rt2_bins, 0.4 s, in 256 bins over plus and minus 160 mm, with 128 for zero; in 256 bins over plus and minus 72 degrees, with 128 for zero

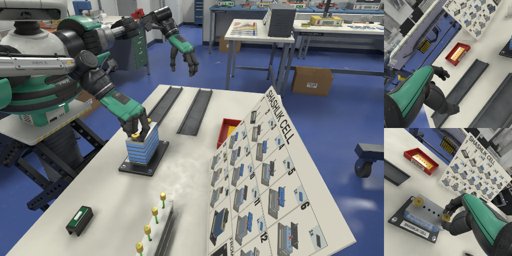R 427 -64 121, 0 1 -100, 99 12 0, 17, tips 15 31 124, 24 62 126, 6 64 126, -10 43 56, -22 42 51. L 415 321 183, 0 0 -100, -98 21 0, 77, tips 15 -1 124, 24 -93 125, 7 -93 126, -10 -40 66, -22 -39 59. Base. Camera 776 -516 496, -30 78 -54, 93 36 0

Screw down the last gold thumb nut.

0 128 128 128 128 128 49 251 128 128 128 128 128 128 128 128 128 128 128 128 128 128 128 128 128 128 128 128 128 51 128 128 128 128 128 128 128 128 128 128 128 128 128 128 128 128 128 128
